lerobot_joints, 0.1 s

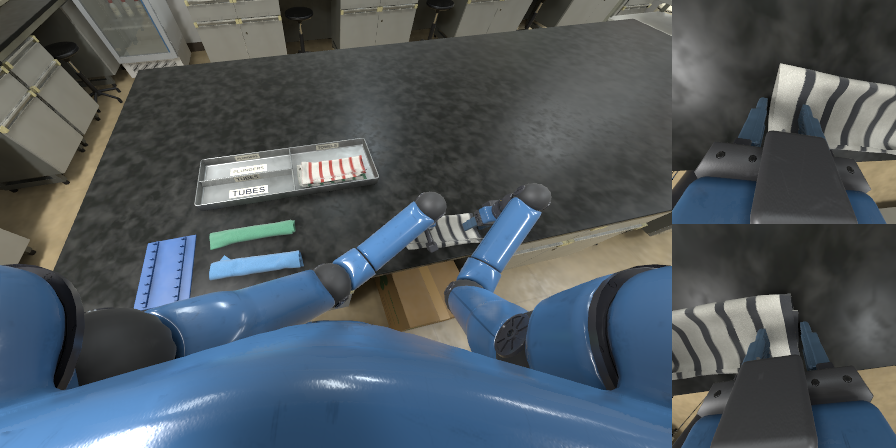R joints 39 22 93 12 -109 -41, 490 -488 797, 18 10 -98, 12 -99 -8, 46. L joints -53 38 65 -7 -93 58, 466 -254 797, 20 -6 -98, 9 -99 8, 47. Torso joints 580. Base. Head 0 60. Camera 97 0 1489, 50 0 -87, 0 -100 0
{"right_j1.pos": 38.5, "right_j2.pos": 21.5, "right_j3.pos": 92.5, "right_j4.pos": 11.6, "right_j5.pos": -108.9, "right_j6.pos": -40.7, "right_grip.pos": 49, "left_j1.pos": -53.1, "left_j2.pos": 38.0, "left_j3.pos": 65.0, "left_j4.pos": -6.9, "left_j5.pos": -93.2, "left_j6.pos": 57.5, "left_grip.pos": 50, "t1.pos": 579.9, "forward.pos": 0.0, "left.pos": 0.0, "turn_left.pos": 0.0, "pan.pos": 0.0, "tilt.pos": 59.9}

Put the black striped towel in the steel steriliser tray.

{"right_j1.pos": 38.5, "right_j2.pos": 21.5, "right_j3.pos": 92.0, "right_j4.pos": 11.5, "right_j5.pos": -108.4, "right_j6.pos": -40.8, "right_grip.pos": 49, "left_j1.pos": -53.1, "left_j2.pos": 38.0, "left_j3.pos": 64.7, "left_j4.pos": -6.9, "left_j5.pos": -93.1, "left_j6.pos": 57.5, "left_grip.pos": 50, "t1.pos": 579.9, "forward.pos": 0.0, "left.pos": -0.1, "turn_left.pos": 0.0, "pan.pos": 0.1, "tilt.pos": 59.9}
